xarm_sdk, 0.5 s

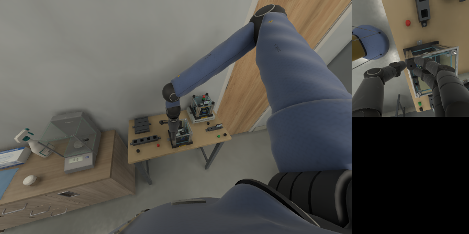R 578 -124 166, 6 -2 -100, 95 -29 7, 18, tips 0 -22 177, 15 19 178, -15 18 178. Base. Head -14 48. Camera 134 -25 856, 64 -16 -75, -25 -97 0
arm.set_servo_cartesian([578.3, -124.4, 166.0, 176.2, 0.0, 72.9])
arm.set_gripper_position(101)
arm.move_thumb(0.0, -21.8, 176.8)
arm.move_index(15.2, 19.3, 178.5)
arm.move_middle(-15.2, 18.1, 178.2)
base.move(0.0, 0.0, 0.0)
head.move(-14.3, 48.0)

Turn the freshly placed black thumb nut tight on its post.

arm.set_servo_cartesian([577.2, -123.5, 164.0, 176.3, -0.2, 64.6])
arm.set_gripper_position(2)
arm.move_thumb(0.0, -2.9, 168.9)
arm.move_index(15.2, 3.8, 172.8)
arm.move_middle(-15.2, 3.5, 172.3)
